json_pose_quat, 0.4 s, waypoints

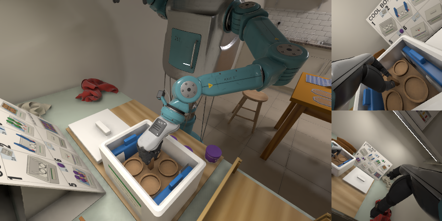R 405 -38 495, 0 0 -100, 100 0 0, 96, tips 15 -12 123, 21 106 124, 4 106 125. L 597 342 128, 3 1 -100, -99 -12 -3, 7, tips 15 -29 125, 16 -56 126, 7 -45 63. Camera 764 555 501, -57 -58 -59, -75 66 8
{"right": {"position": [0.405, -0.038, 0.495], "rotation": [0.000, -0.707, -0.707, 0.000], "gripper": 0.096, "thumb": [0.015, -0.012, 0.123], "index": [0.021, 0.106, 0.124], "middle": [0.004, 0.106, 0.125]}, "left": {"position": [0.597, 0.342, 0.128], "rotation": [0.014, -0.749, 0.663, -0.005], "gripper": 0.007, "thumb": [0.015, -0.029, 0.125], "index": [0.016, -0.056, 0.126], "middle": [0.007, -0.045, 0.063]}}

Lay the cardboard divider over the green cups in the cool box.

{"left": {"position": [0.593, 0.339, 0.153], "rotation": [0.007, -0.733, 0.680, -0.005], "gripper": 0.025, "thumb": [0.015, -0.016, 0.125], "index": [0.015, -0.073, 0.125], "middle": [0.007, -0.044, 0.067]}}
